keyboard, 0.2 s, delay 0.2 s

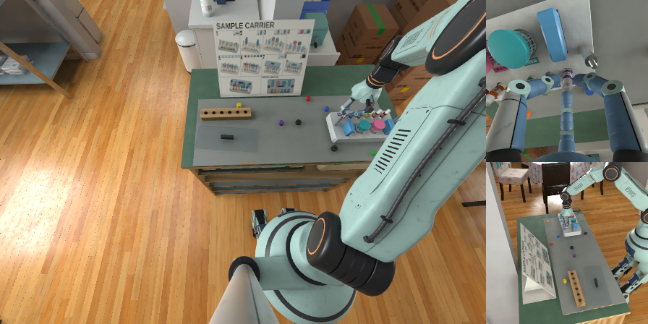R 458 575 460, 1 100 -1, -75 1 66, 23, tips 0 -19 146, 16 10 146, -17 10 146. Base. Camera 1493, 0 93 36, 100 0 0

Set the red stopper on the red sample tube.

> a23 r16 w26 e3 z5
